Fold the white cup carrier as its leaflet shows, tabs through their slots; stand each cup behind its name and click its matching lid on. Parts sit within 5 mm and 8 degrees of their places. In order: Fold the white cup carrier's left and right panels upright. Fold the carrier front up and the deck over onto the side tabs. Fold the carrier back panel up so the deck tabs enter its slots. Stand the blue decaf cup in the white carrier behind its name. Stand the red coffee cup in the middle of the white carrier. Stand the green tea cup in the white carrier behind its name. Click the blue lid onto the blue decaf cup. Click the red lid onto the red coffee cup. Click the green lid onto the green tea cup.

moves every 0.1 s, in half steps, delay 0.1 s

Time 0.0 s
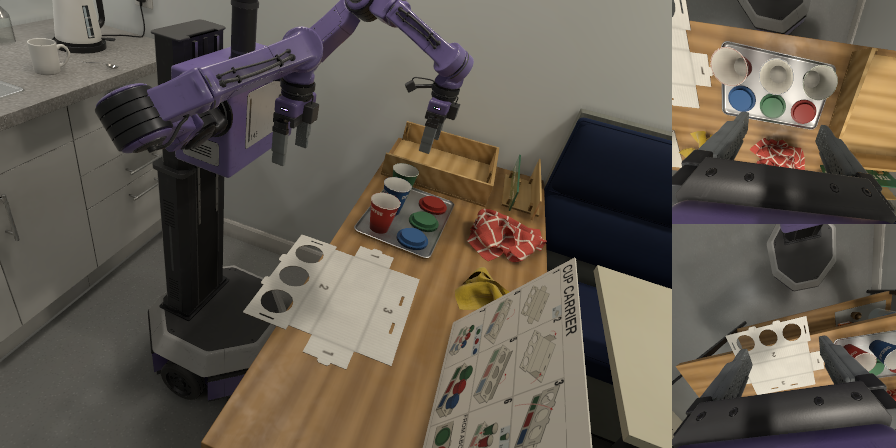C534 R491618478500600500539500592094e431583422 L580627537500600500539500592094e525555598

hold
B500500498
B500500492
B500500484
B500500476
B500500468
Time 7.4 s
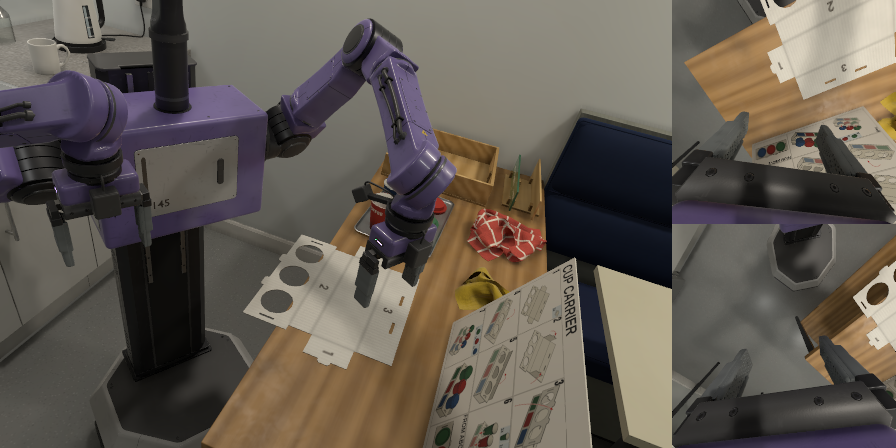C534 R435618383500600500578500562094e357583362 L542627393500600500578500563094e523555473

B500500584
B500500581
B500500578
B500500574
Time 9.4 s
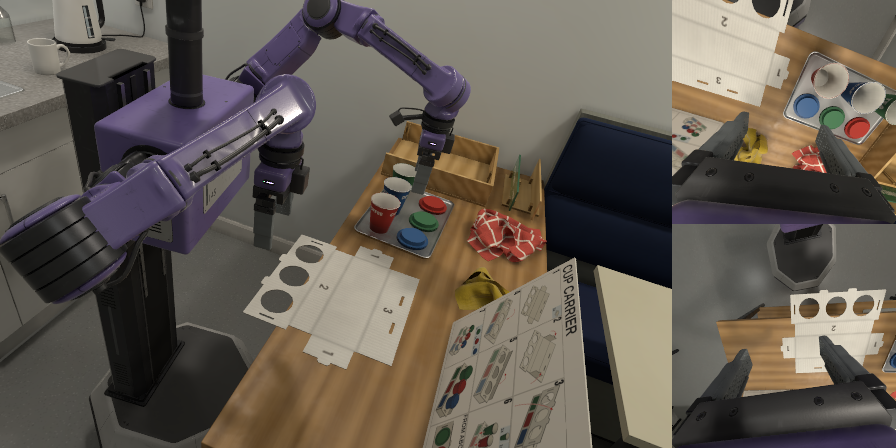C534 R490618409500600500520500598094e442583343 L566626484500600500520500598094e500555534

R527532491500502500460 L487528498500502500460
R553566481503504499500 L475558497497504501500
R575594474503506499500 L467584495497506501500
R584606469503508499500 L464594496497508501500
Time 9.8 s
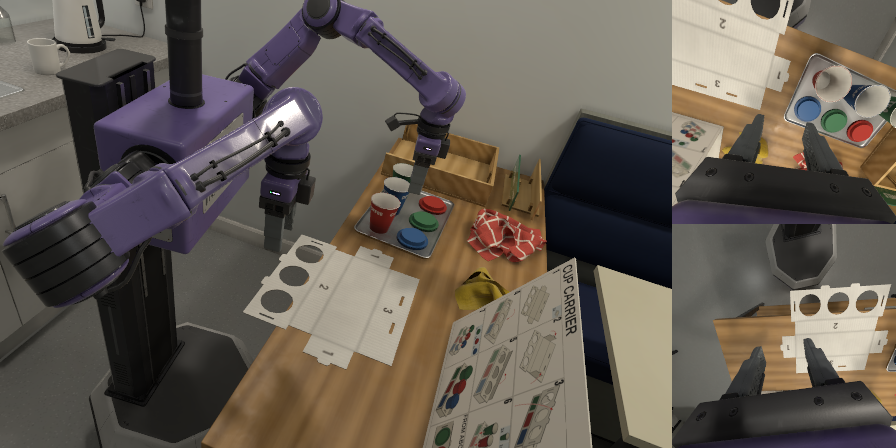C534 R494623408500600501522499598054e443584343 L564631484500600499521501598054e500555534

R586608468503508499500 L460596496497508501500
R586610468503508499500 L460594496497508501500e515512511
R584610469503508499500 L460594496496508500500
R584612469503508499500 L464596496496508500500
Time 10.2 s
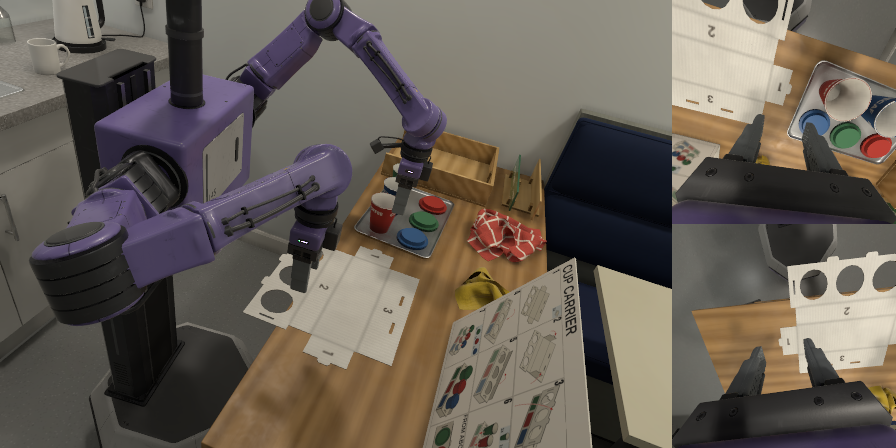C534 R508640403500600502526498597054e448589342 L558646483499600498526502597054e501557536

R578616471504508497500 L470600497496508500500
R568622475504508497500 L477600498497510501500
R549630481502508496500 L484600497497510501500
R530630488502508496500 L490596497497508501500
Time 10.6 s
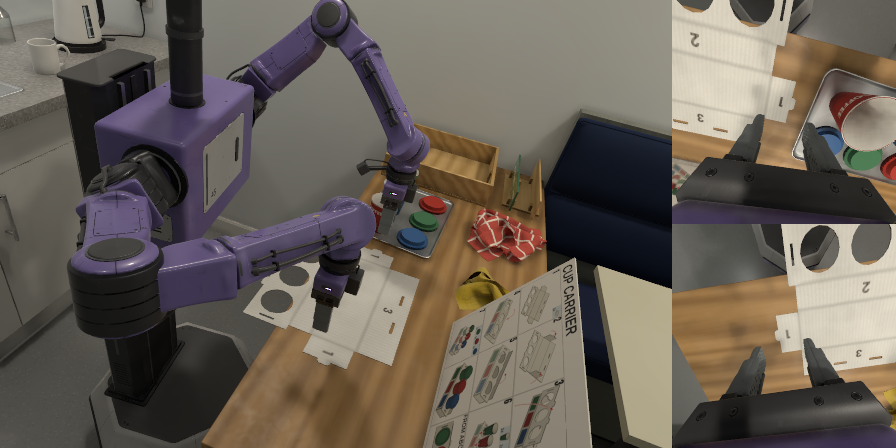C534 R520658399500600504530496595054e455594342 L553662483499600496530504595054e505560536

R516600494e517542497 L496574500497506501500
R507562499501504498500e510528498 L497546501
hold
hold
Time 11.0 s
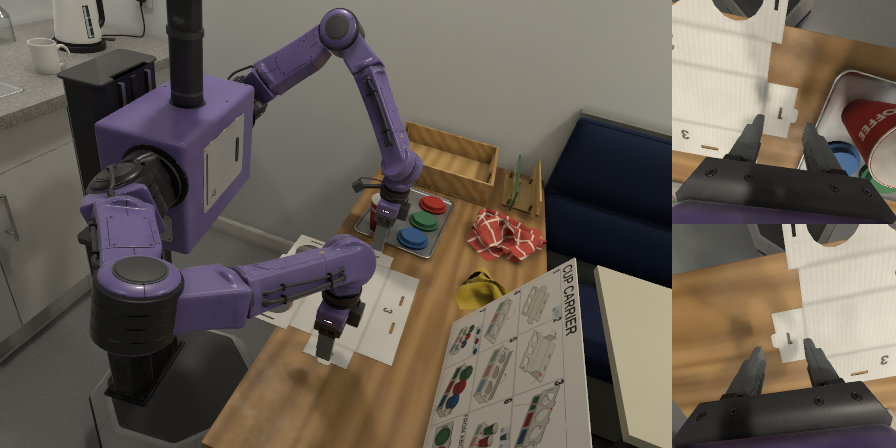C534 R523673397501600505533495594054e459600342 L553673482498600495533505594054e510564533

L500502500
hold
hold
hold
